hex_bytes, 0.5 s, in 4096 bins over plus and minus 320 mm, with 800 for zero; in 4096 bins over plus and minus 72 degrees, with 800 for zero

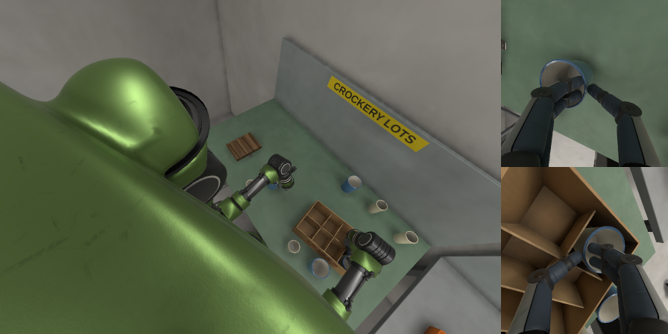R 433 822 11, 15 92 -37, -4 -37 -93, 8, tips 0 -11 145, 12 13 147, -12 14 147. L 152 830 352, -7 95 29, 69 26 -67, 6, tips 0 13 146, 12 -9 147, -12 -10 147. Base. Camera 921, 0 88 48, 100 0 0

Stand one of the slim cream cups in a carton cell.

A367BA7229698C46DCEC48007F68058008008008007F7800800800800800800800FFF8007617AD8008637C680085F7CB800800800
